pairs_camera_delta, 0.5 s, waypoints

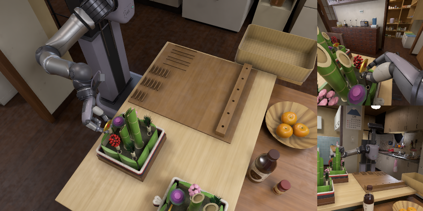R -169 76 782, 71 64 31, -46 75 -48, 3, tips 13 27 105, 13 47 106, 5 38 53, -9 36 47. Base. Camera 851, -4 -56 -83

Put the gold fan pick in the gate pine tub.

position x=-2 y=+0 z=+7 rotation rx=-0.6 ry=+1.1 rz=+1.9 grip=-3 thumb thumb_x=+1 thumb_y=+10 thumb_z=-3 index index_x=+2 index_y=-9 index_z=-3 middle middle_x=+0 middle_y=+0 middle_z=+0 ring ring_x=+0 ring_y=+0 ring_z=+0 | base forward=+0 left=+0 turn_left=+0.0
